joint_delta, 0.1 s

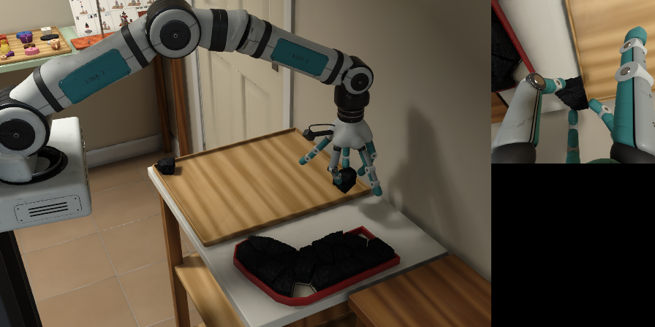R joints 4 57 59 0 63 -36, 760 -51 109, 1 0 -100, 86 52 1, 54, tips 0 -33 147, 106 -34 135, 21 29 146, -21 29 146, -106 -34 135. Torso joints 680. Base. Camera 217 -1089 849, 23 82 -52, 96 -29 -3

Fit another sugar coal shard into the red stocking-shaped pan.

R529502497498504701497t500501500i503499497m499499500r501499500l500500500 B500500500
